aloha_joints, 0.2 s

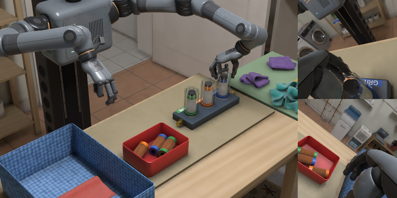R joints 73 88 -52 113 -100 73 -134, 537 -207 1078, 0 0 -100, 100 0 0, 48, tips 17 14 124, 26 79 125, 6 79 125, -13 40 66. L joints 85 56 -82 48 131 -112 -125, 592 347 977, 0 -1 -100, 75 66 0, 50, tips 22 -13 124, 27 -80 125, 6 -79 125, -14 -43 57. Torso joints 611. Base. Camera 1738 -1019 1990, -64 54 -54, 65 76 -1
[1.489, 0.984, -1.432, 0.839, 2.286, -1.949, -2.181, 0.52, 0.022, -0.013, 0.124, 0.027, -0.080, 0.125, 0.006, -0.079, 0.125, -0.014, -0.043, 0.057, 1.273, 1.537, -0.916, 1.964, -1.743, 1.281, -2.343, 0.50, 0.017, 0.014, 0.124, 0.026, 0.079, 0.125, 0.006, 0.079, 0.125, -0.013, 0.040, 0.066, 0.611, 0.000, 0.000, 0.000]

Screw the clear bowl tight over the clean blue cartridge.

[1.492, 0.986, -1.432, 0.847, 2.279, -1.961, -2.196, 0.53, 0.022, -0.013, 0.124, 0.027, -0.081, 0.125, 0.006, -0.079, 0.125, -0.013, -0.043, 0.057, 1.274, 1.537, -0.916, 1.965, -1.744, 1.282, -2.342, 0.50, 0.017, 0.014, 0.124, 0.026, 0.079, 0.125, 0.006, 0.079, 0.125, -0.013, 0.040, 0.066, 0.611, 0.000, 0.000, 0.000]
